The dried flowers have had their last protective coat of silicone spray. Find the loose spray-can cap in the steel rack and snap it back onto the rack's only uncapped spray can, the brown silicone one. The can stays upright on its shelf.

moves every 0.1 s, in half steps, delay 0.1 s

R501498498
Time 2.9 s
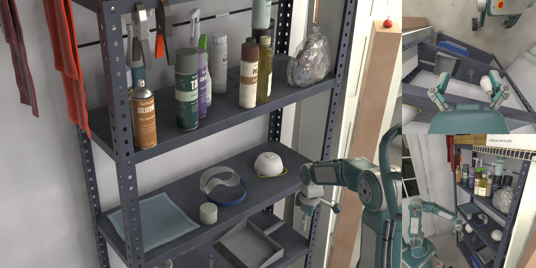C531 R586760534500600499454500411070

B504503500
B515509500
R498496499 B530518500
B540524500
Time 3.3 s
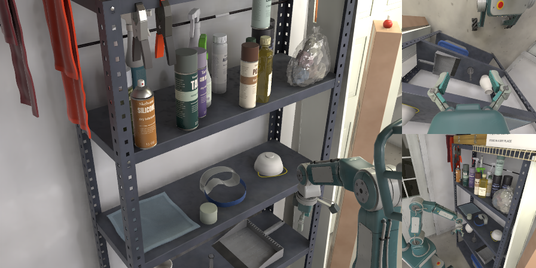C531 R582760535500600499454499411070

B542526500
B536523500
B525515500
B510505500
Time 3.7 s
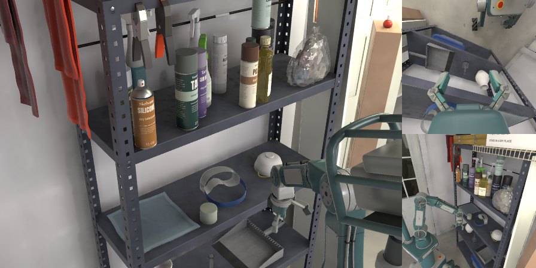C531 R561759532500600500454500411070

hold
hold
hold
hold
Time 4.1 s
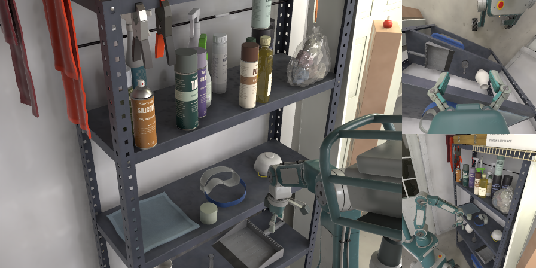C531 R561760533500600499454499411070

hold
hold
hold
hold
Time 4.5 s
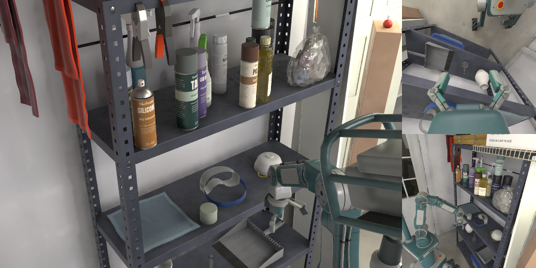C531 R560760533500600499454499411070

hold
R484496501508504503500
R465494505517510507500
R449490507525514510500
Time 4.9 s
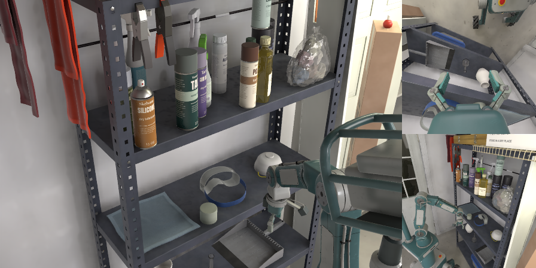C531 R558759533499600503452502412070

R441490508527516514500
R438490509529516518500
R439490507528516519500
R439490507526516523500
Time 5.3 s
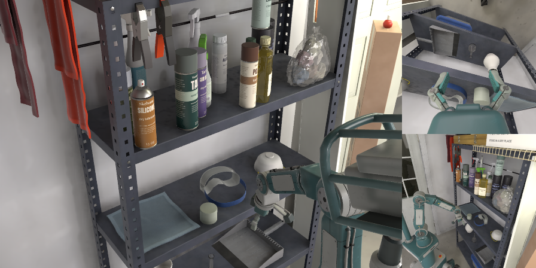C531 R545758536491597524441514421070

R441490508524514526500
R441488508521514526500
R444488508521516526500
R444490508520514528500
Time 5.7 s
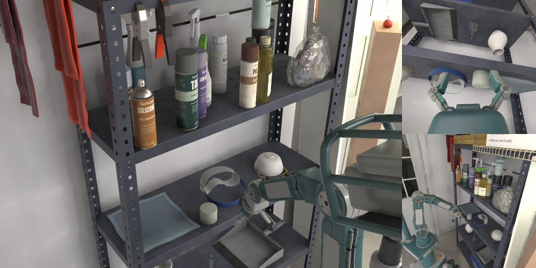C531 R532756538478588542429515431070

R444490508517512531500
R444490508515512532500
R448490505513512531500
R458492505512508525500
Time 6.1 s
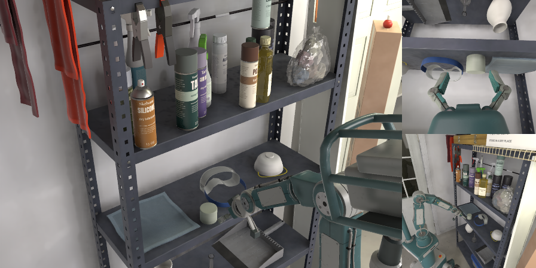C531 R520755539465576555420507440070

R469494503508506520500
hold
R496496499
hold
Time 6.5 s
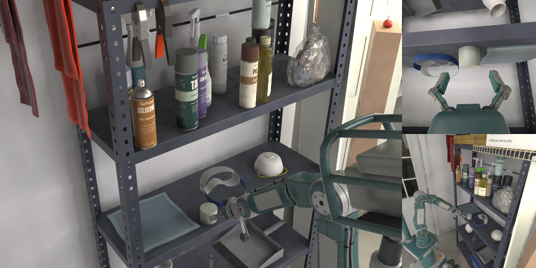C531 R515754540459569560418500443070

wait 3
R501496498
hold
R501496498
hold
hold
R498504506508500506500
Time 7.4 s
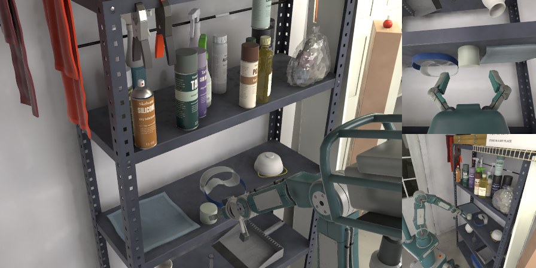C531 R514754540459569560418500443070

R493510514515500510500
R487516523520500514500
R485520526525500517500
R482522526525500520500
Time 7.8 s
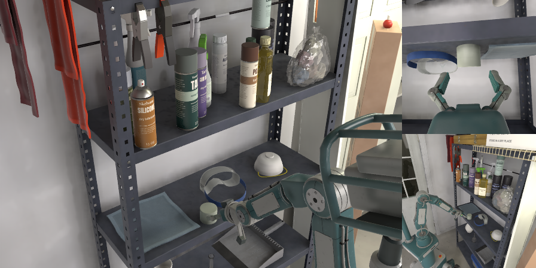C531 R512757544454558567418500443070

R482522526525500520500
R484522528526500518500
R482520529526500518500
R481516531523500516500
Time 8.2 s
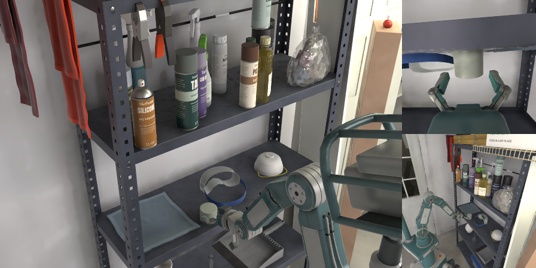C531 R508762550447537576418500443070

R480514530518500512500
R482510526515500510500
R485506521513500509500
R494502513
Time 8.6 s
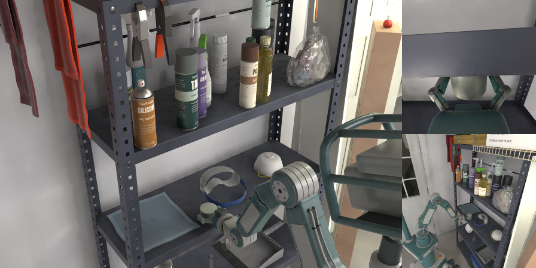C531 R504766556444522580418500443070

R499500504
hold
R501496498500500500480
hold
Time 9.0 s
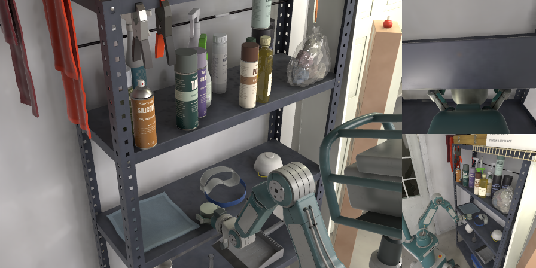C531 R503766557444519581418500443070

hold
hold
hold
hold
R501468491
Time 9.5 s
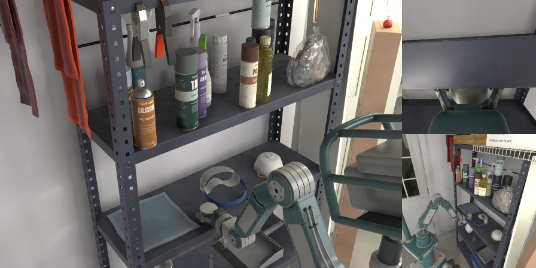C531 R503766557444519581418500443058

R501438481
R500418471501498503500
R499414463
R497408454502494501500
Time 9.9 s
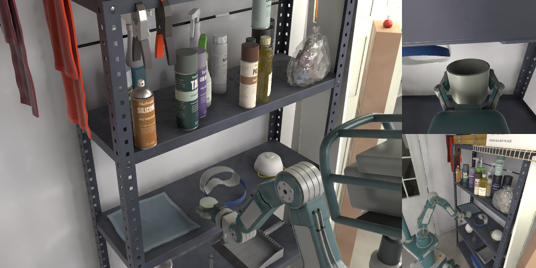C531 R502756554444519580418500443058

R497404447503492502500
R498402443505492503500
R497402440505490503500
R497404440503490502500
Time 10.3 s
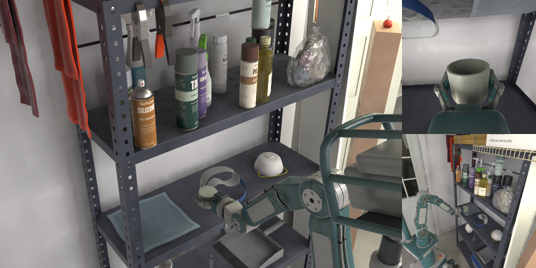C531 R502736543440516578421500439058

R497402440503490502500
R496402442504488505500
R495400443504488505500
R492400448505488503500
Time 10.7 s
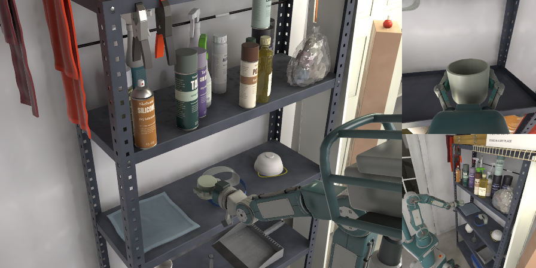C531 R500715530433512574426500433058

R488398450505488503500
R485398455504490505500
R482396459504490505500
R479396466504490505500
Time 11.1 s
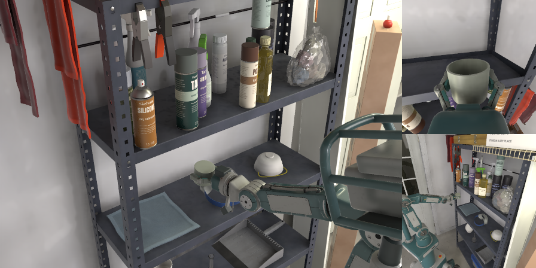C531 R497694520427508568431500427058

R477394470504490505500
R472394474504490505500
R471394475505490506500
R470394477505490506500
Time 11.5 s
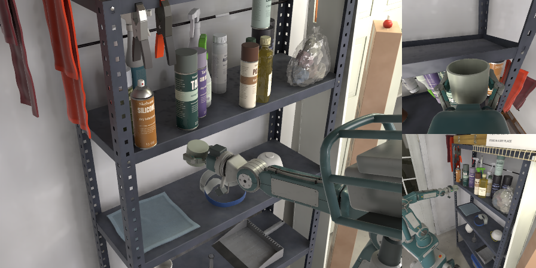C531 R492671513422504563437500422058

R470394480504490505500
R469394479504492505500
R470394480505492506500
R471394478504492508500
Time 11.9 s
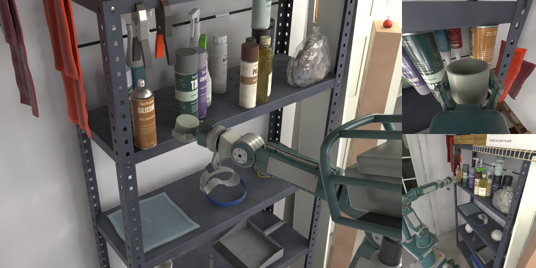C531 R485649509418499557443500418058

R472400481503492507500
R477418484504494505500
R484440489502496504500
R493468493
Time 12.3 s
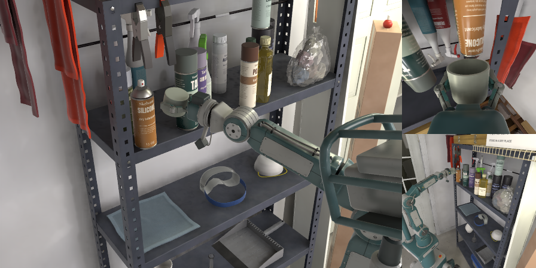C531 R478628505415494553447500415058

R499488497
hold
hold
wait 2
R505496503
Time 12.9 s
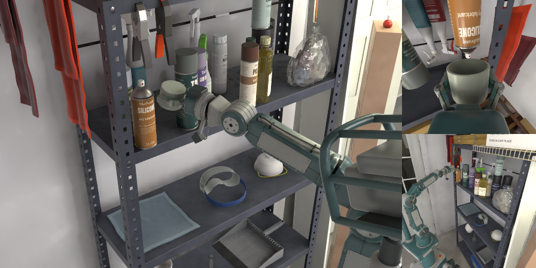C531 R477624504415493552448500415058

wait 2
R502498501
hold
R501496503502500501500
R495488507506500509500
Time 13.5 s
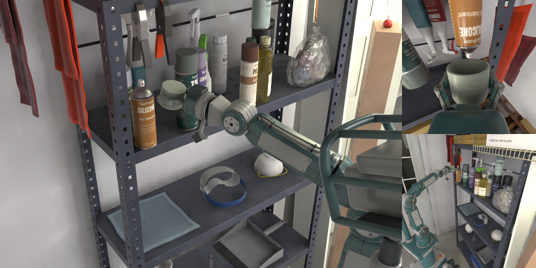C531 R477624504415493552448500415058

R488480511512500518500
R478472514516500526500
R474468516518500530500
R473470518517500529500
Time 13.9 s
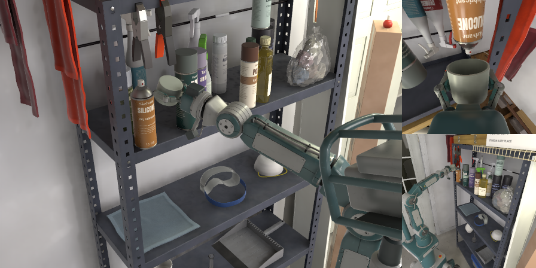C531 R474621506416480551448501415058

R476474517515500525500
R472482520509500516500
R467492523
R464496524
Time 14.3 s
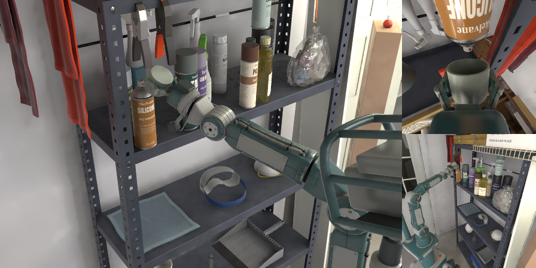C531 R468616510421461548448501415058

R468498522499500497500
R477504516493500488500
R486508510488500479500
R491510506485500473500
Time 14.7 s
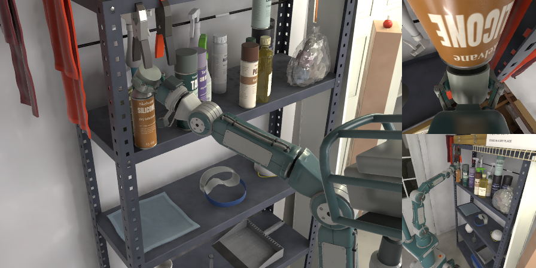C531 R460617514420464549448501415058

R493512507483500469500
R495512507481500468500
R497512505481500468500
R497510505480500469500
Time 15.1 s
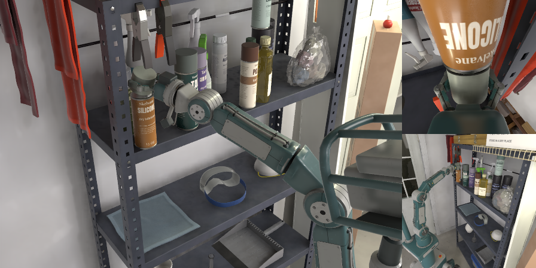C531 R458620516415489552448502415058

R497512505480500469500
R498510503484500474500
R501506503491500482500
R502500501495500489500
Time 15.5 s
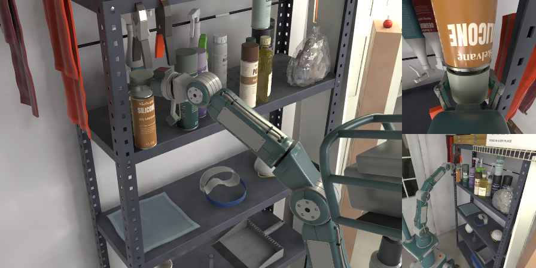C531 R457623517415515551448501414058

hold
hold
R503498499
hold
R503498499
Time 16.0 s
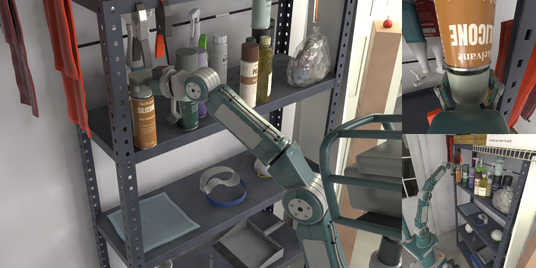C531 R456623517416520551448502414058

R503500499
R503504499
R502508501
R501512503
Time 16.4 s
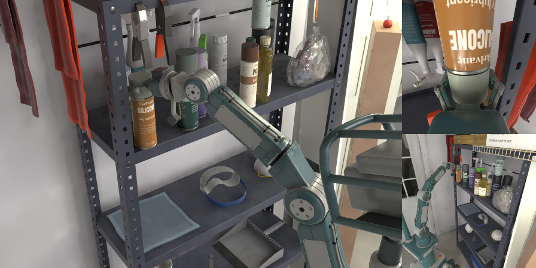C531 R456624517416520551448502414058

R498516503
R498516503
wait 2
R495518504
R495520504
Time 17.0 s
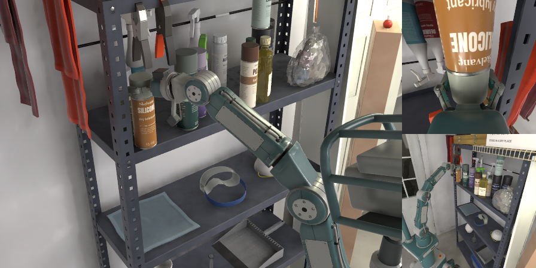C531 R457624517416519551448502414058

hold
hold
R496510502
R499502502
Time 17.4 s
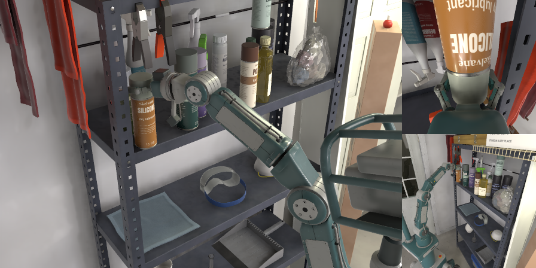C531 R457625517416518551449502414058

R502498501
R503494499
R504492498
hold
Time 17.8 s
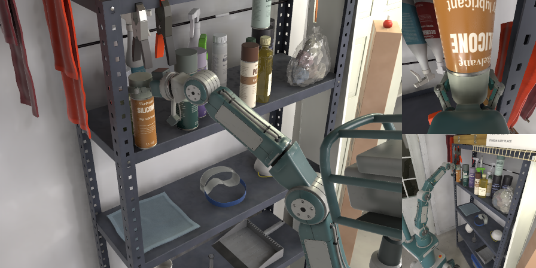C531 R456625517416520551448502414058

hold
hold
R504496501
R504498501499500502512
R504498501
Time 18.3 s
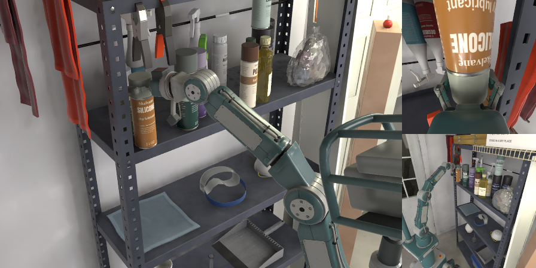C531 R456624517416520551448502414058

hold
hold
R507498497
R525498488
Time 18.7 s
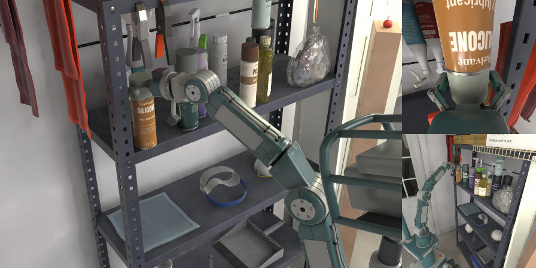C531 R456624517416520551448501414070

R545498477
R559500470
R569506467
R584512463
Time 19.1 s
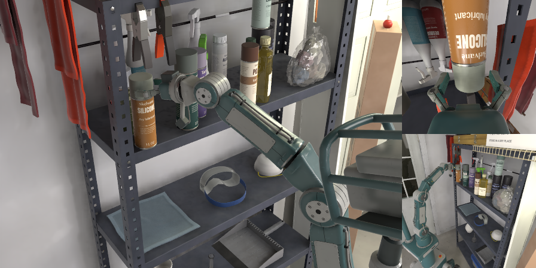C531 R464625512416520551448501414070

R591516463
R580512468
R557508476
R530504489
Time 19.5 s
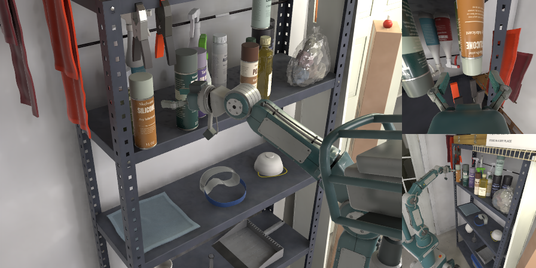C531 R481628504416519551448501414070

R511500498
hold
hold
hold
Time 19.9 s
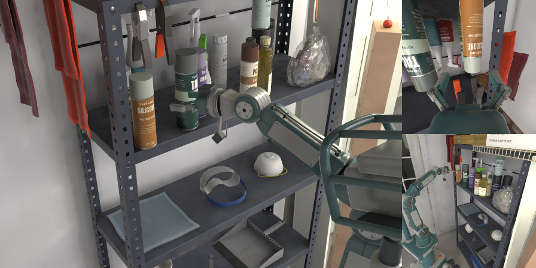C531 R485629503416520551448501414070

hold
hold
hold
hold
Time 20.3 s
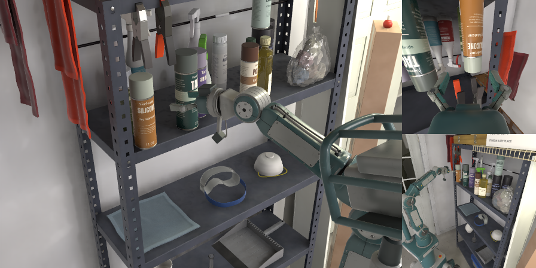C531 R485629503416520551448501414070

hold
hold
hold
hold
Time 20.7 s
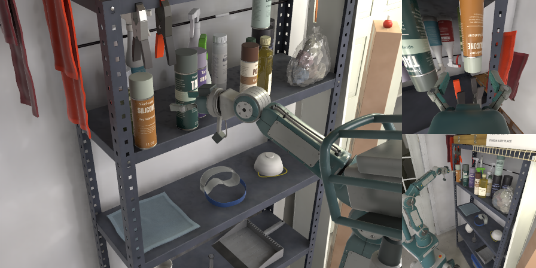C531 R485629503416520551448501414070

done
